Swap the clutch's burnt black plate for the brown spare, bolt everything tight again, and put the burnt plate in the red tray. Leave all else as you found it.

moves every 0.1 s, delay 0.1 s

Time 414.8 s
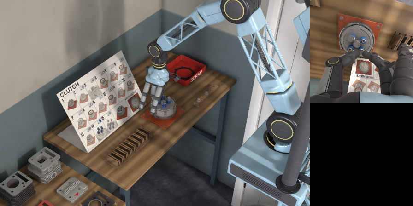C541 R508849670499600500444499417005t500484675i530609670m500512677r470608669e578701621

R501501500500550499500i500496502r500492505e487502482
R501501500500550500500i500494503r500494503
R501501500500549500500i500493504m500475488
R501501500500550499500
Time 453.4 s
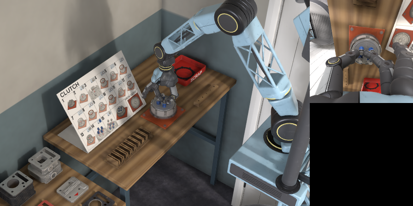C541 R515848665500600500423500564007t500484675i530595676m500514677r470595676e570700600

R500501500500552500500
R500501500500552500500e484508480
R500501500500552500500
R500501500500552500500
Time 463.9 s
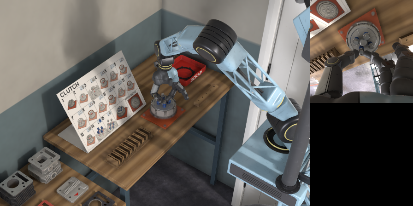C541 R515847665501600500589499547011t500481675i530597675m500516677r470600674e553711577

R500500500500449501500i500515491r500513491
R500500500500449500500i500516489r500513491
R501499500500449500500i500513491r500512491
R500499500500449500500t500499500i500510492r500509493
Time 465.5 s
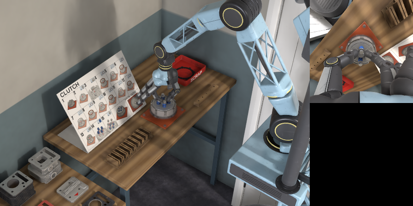C541 R515847665500600500403500477015t500480676i530624657m500518678r470618663e576698606

R500500500500451500500r500503497
R500500500500451500500e508499512
R500500500500451500500r500505496
R500500499500451500500
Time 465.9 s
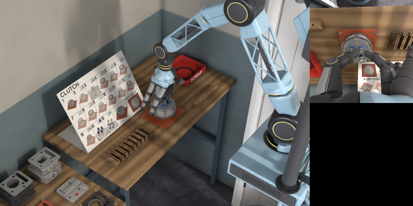C541 R515847665500600500440500420015t500480676i530624657m500518678r470616665e580698612

R501500500500451500500
R501501500500451500500r500505496
R500501500500452500500r500505496e506501512
R499503500499465500500
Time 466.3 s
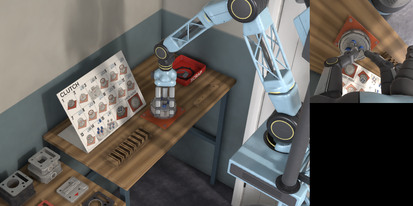C541 R516847665500600500506500400015t500480676i530624657m500518678r470621661e584697617

R499504500499484500500
R501505501
R500502500500500500500
hold
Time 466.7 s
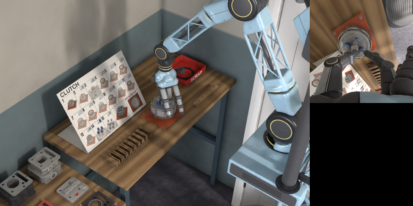C541 R515848665500600500537499407015t500480676i530624657m500518678r470625657e585698620

hold
hold
R501501500t500502500m500498500
Rt500504500m500496500
Rm500496500
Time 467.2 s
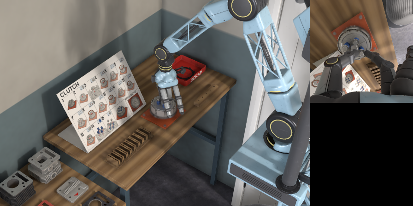C541 R515849665500600500537499407014t500480676i530624657m500517678r470625657e584698620

Rt500504500m500495500
Rt500501500m500497499
R500500500500503501500t500504498i500496503m500493497r500496503
R500500500500520500500i500495505r500494505
R500500500500537500500t500505498i500494505m500492497r500493506
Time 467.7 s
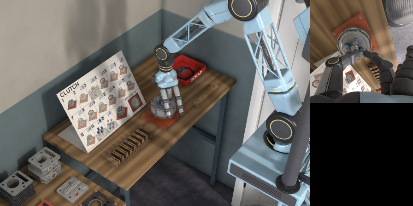C541 R516849665500600500533500406009t500483676i530623658m500515678r470623659e585698620

R499500500500547500500t500506498i500493505m500491497r500492506
R500500500500549500500i500492506m500490497r500492506e490500484
R500500500500550500500t500507498i500492506r500492506
R500500500500550499500t500508497i500493505m500488495r500492505
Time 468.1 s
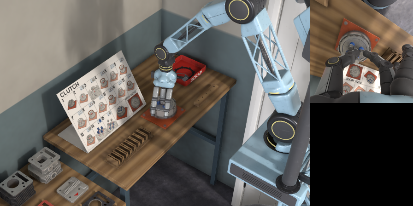C541 R515849665500600499469499405008t500483675i530615665m500514678r470614666e582698616

R500500500500549499500t500509497i500492505m500488495r500492505
R500501500500549500500i500492505m500487495r500493504
R500501500501550500500t500509496i500492505m500486494r500492505
R501501500500551500500i500492505r500492504e488503483
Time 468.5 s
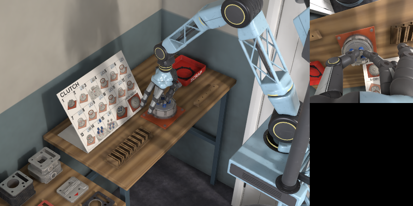C541 R515849665500600500415500448007t500483676i530606671m500514678r470605671e578698610

R500501500500551500500i500493504r500493504
R500500500500551500500
R501500500500552499500r500496502
R501501500500552499500
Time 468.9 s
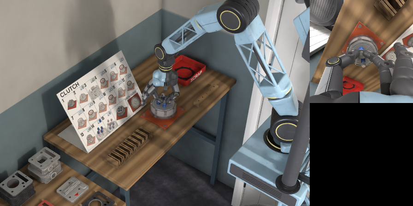C541 R515849665499600500400499508007t500483675i530599675m500514677r470598675e573699603

R501501500500551499500
R501500500500551500500e485506482
R500501500500551500500
R500501500500551500500
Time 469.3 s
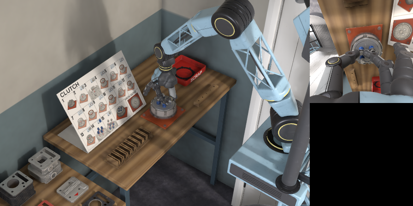C541 R515848665500600500438500579007t500484675i530598675m500514677r470595676e568701597

R501500500499551500500
R501501500499551500500e484510481
R500501500500551499500
R500500499500551499500
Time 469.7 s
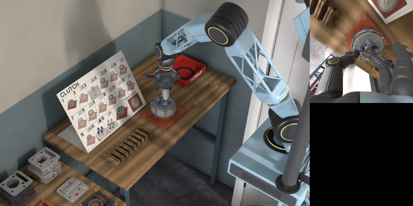C541 R515848665500600500506500600007t500483675i530598675m500514677r470595676e562704590

R500501500500551500500
R501501500500551500500
R500501499500551500500e481516478
R500501499499552500500
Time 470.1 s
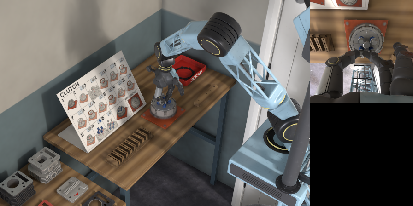C541 R515848665500600500564500577007t500483675i530598675m500513677r470595676e556709581

R500501500499552500500
R500501500500551500500e480520480
R500501500500549500500i500498500m500488496r500499500
R500501499500533500500
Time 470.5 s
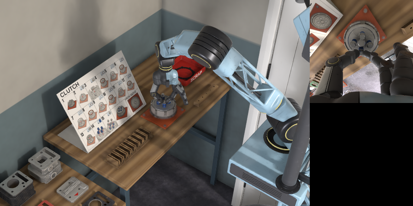C541 R515848665500600500600500506007t500483675i530598675m500513677r470595676e548716573

R500501500
R500501500500502500500i500499501m500487495
hold
hold
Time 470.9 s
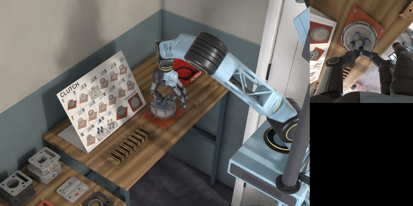C541 R515848665500600500599500484007t500483675i530596676m500513677r470594676e545720569

R500499500t500505498i500499500m500493498
R500498500t500501500i500500499m500499500
R500496500t500499500i500501499m500501500
R500495500500496500500
R500496500500479500500t500499500m500500499
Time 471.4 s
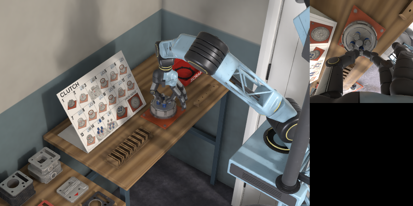C541 R515848665500600500599500485009t500483676i530595676m500515678r470594676e545720569

R500499500500461500500t500498500m500501500e514485515
R501500501500451500500t500499500m500501500
R500500500500449500500
R500499500500449500500e519483521
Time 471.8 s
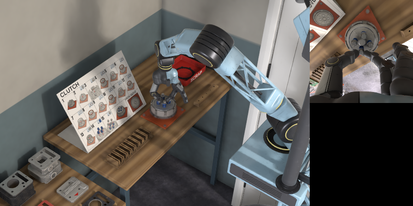C541 R515847665500600500596500529011t500481676i530596676m500516678r470594676e550714574

R500499500500449500500
R500500500500449500500i500502499r500502499
R500500500499448501500t500499500i500514492m500501500r500515492e517487521
R501499500499449500500i500517491r500517491
